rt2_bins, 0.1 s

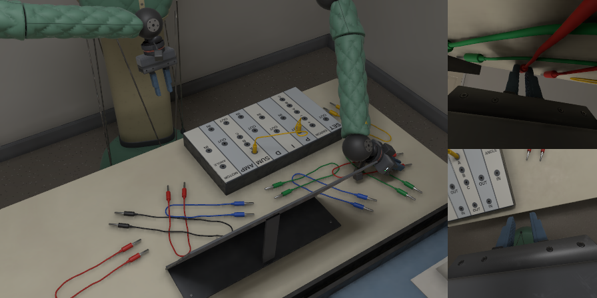R 565 74 1033, 30 10 -95, 33 -94 0, 29. L 836 785 817, -3 81 -58, -100 -4 0, 13. Camera 1775 8 1938, -70 15 -70, 21 98 0

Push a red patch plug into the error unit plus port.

0 128 128 128 128 128 128 188 128 128 138 128 128 128 255
